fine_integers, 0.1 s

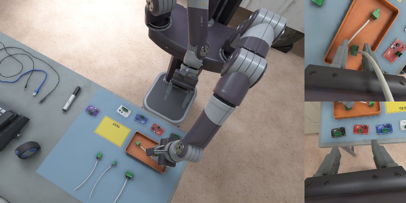R 363 56 129, 68 6 -73, 10 -99 1, 69. L 578 88 45, 13 -34 -93, -94 -34 0, 33. Camera 676 59 768, -38 -12 -92, -47 88 8
36299,5628,12906,-28888,-1517,-11497,6881,57843,8752,4507,23731,-16652,4491,3287

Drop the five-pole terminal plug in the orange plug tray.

36262,5641,12913,-28888,-1516,-11504,6881,56811,11449,6148,23642,-16606,4678,3287
